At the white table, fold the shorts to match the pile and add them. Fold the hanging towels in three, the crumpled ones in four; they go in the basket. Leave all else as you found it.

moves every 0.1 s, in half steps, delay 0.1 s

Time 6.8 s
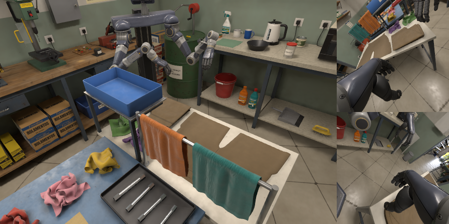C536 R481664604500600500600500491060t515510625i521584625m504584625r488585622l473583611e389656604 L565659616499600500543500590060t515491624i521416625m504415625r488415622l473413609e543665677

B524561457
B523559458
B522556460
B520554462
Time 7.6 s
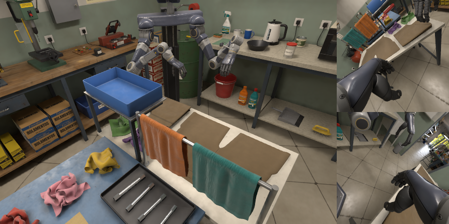C536 R510664594500600500595500467060t515510625i521584625m504584625r488585622l473583611e421656616 L594659585499600500563500578060t515491624i521416625m504415625r488415622l473413609e588665649

B514538474
B512534476
B511530479
B510526482
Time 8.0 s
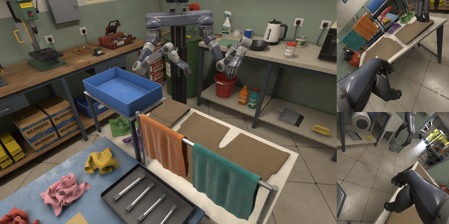C536 R519664589500600500592500460060t515510625i521584625m504584625r488585622l473583611e432656618 L602659573499600500569500573060t515491624i521416625m504415625r488415622l473413609e602665637

B508522485
B506517488
B505513491
B503509494
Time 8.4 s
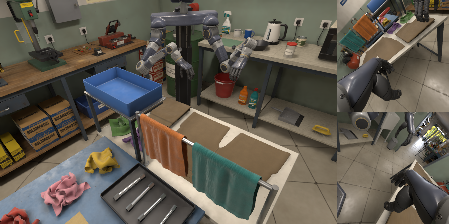C536 R523664585500600500590500456060t515510625i521584625m504584625r488585622l473583611e439656618 L606659567499600500572500570060t515491624i521416625m504415625r488415622l473413609e609665630

B501505496
B501502497
B502505495
B504510491
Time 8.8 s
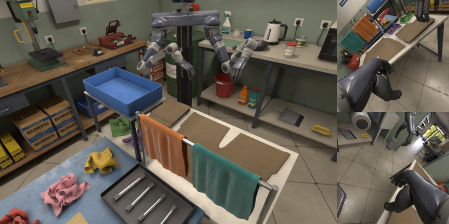C536 R524664585500600500589500455060t515510625i521584625m504584625r488585622l473583611e441656619 L606659565499600500573500569060t515491624i521416625m504415625r488415622l473413609e611665627

B506516486
B508521481
B509526477
B511530473
